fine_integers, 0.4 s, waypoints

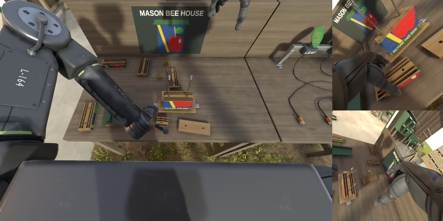R 482 -148 401, 0 0 -100, 76 64 0, 74, tips 13 -4 105, 17 83 105, 3 82 105, -11 82 102, -23 80 90. L 349 57 49, 0 0 -100, -99 11 0, 73, tips 13 4 105, 18 -82 106, 4 -82 106, -11 -82 102, -23 -82 89. Base. Camera 118 0 565, 48 1 -88, 1 -100 0
48234,-14840,40086,13229,28457,45,7367,1309,-410,10477,1747,8255,10531,341,8180,10544,-1051,8244,10220,-2284,8029,8961,34918,5703,4881,-20921,23386,-6,7331,1313,382,10485,1784,-8180,10555,376,-8240,10551,-1066,-8248,10226,-2292,-8177,8899,0,0,0

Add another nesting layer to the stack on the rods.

48270,-14824,40115,13229,28458,44,7430,1312,-410,10475,1741,8287,10526,345,8196,10544,-1047,8260,10217,-2303,8262,8804,34933,5723,1369,-20833,23470,11,7342,1319,373,10488,1779,-8182,10555,382,-8178,10549,-1062,-8264,10224,-2320,-8291,8842,-4,-10,-3
